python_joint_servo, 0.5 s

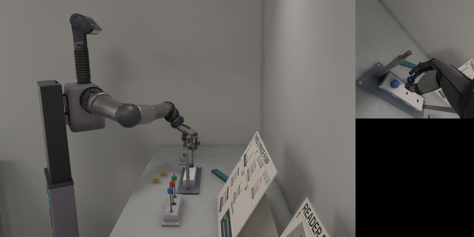R joints 71 83 101 127 -134 -81 86, 440 -300 130, -1 0 -100, 80 -61 -1, 20, tips 12 23 105, 20 56 106, 5 55 105, -9 33 54. Torso joints 803. Base. Camera -221 -1709 604, 39 90 -21, 91 -40 -4
arm.servo_j([1.233, 1.449, 1.754, 2.222, -2.335, -1.412, 1.507])
arm.gripper.move(0.020)
arm.move_thumb(0.012, 0.023, 0.105)
arm.move_index(0.020, 0.056, 0.106)
arm.move_middle(0.005, 0.055, 0.105)
arm.move_ring(-0.009, 0.033, 0.054)
torso.move(0.803)
base.move(0.000, 0.000, 0.000)

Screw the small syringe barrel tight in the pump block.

arm.servo_j([1.273, 1.629, 1.702, 2.037, -1.611, -0.776, -0.034])
arm.move_index(0.020, 0.055, 0.106)
arm.move_middle(0.006, 0.056, 0.105)
arm.move_ring(-0.009, 0.034, 0.055)
